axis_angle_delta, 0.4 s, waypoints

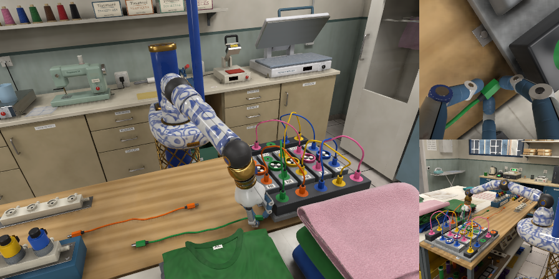R 693 134 18, 2 24 -97, 90 42 13, 24, tips 0 -17 147, 21 12 147, -16 9 146. Base. Camera 1201 -127 612, -85 21 -48, 28 96 -7

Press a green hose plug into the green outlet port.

position: 0.0 -0.3 -0.3; rotation: -0.93 0.35 -0.12 0.3; gripper: 2.0; thumb: 0.0 0.0 -0.1; index: -0.5 -0.3 -0.2; middle: 0.0 0.0 -0.1
base: 0.0 0.0 0.0
